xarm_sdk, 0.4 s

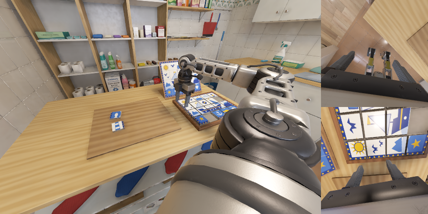R 314 -537 64, 0 0 -100, -93 36 0, 66. L 376 145 246, 0 0 -100, 0 -100 0, 110. Base. Head -52 36. Camera 94 -69 387, 50 -64 -58, -78 -62 0
right.set_servo_cartesian([313.7, -537.1, 63.7, 180.0, 0.0, -111.4])
right.set_gripper_position(509)
left.set_servo_cartesian([376.4, 144.7, 246.2, -180.0, -0.1, 0.1])
left.set_gripper_position(850)
base.move(0.0, 0.0, 0.0)
head.move(-51.7, 35.6)

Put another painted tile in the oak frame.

right.set_servo_cartesian([391.1, -452.5, 65.6, 179.9, -0.1, -88.9])
left.set_servo_cartesian([376.6, 144.8, 246.1, -180.0, -0.1, 0.1])
